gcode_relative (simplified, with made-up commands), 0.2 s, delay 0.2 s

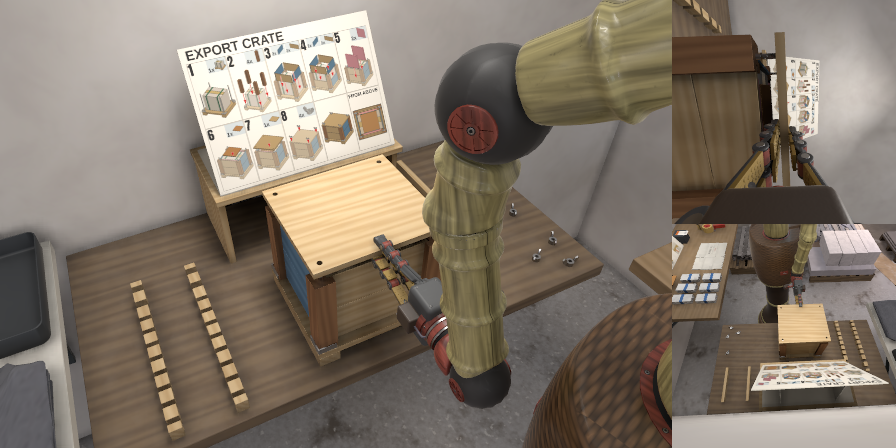R 543 -16 254, 96 -28 3, -3 1 100, 12. Base. Camera 86 478 917, 57 -48 -67, -67 -75 -3

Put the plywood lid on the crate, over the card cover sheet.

G91 G1 X-0.2 Y-0.3 Z-1.0 A0.0 B0.0 C0.0 S0.0
